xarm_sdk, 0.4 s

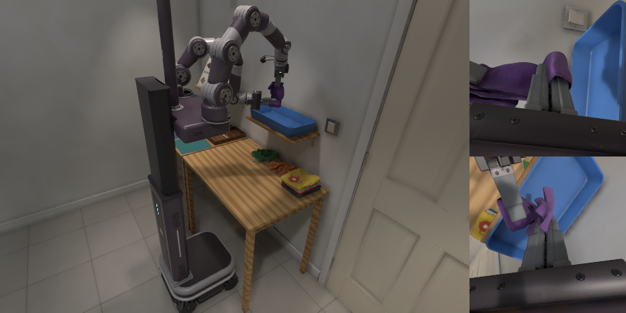R 520 -43 588, 25 31 -92, 57 72 40, 7. L 499 -52 491, 79 -61 -5, -4 3 -100, 7. Base. Camera -447 -1107 951, 48 72 -50, 84 -54 2
right.set_servo_cartesian([519.9, -42.5, 588.1, 156.4, 0.1, 141.4])
right.set_gripper_position(61)
left.set_servo_cartesian([498.8, -51.7, 491.2, -93.0, -0.1, -127.5])
left.set_gripper_position(68)
base.move(0.0, 0.0, 0.0)

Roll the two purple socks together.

right.set_servo_cartesian([520.3, -41.5, 575.7, 158.6, 0.1, 141.9])
right.set_gripper_position(59)
left.set_servo_cartesian([498.3, -51.4, 491.4, -93.6, -34.3, -125.4])
left.set_gripper_position(67)
base.move(0.1, 0.1, 0.0)
